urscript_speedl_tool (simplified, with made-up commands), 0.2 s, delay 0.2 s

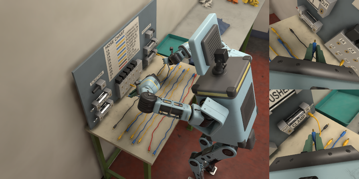R 184 1369 1635, -28 64 71, 93 1 36, 12. L -97 1320 1209, -75 66 -1, -9 -9 99, 12. Base. Camera 1489, -4 72 69, 100 6 0

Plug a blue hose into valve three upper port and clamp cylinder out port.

right: speedl(in_tool([0.008, -0.073, 0.005, 0.52, 0.00, -0.45]), a=5)
right: rq_move(255)
left: speedl(in_tool([-0.080, 0.157, -0.047, -0.56, -0.05, 0.41]), a=5)
left: rq_move(254)
set_base([0.000, 0.000, 0.00])
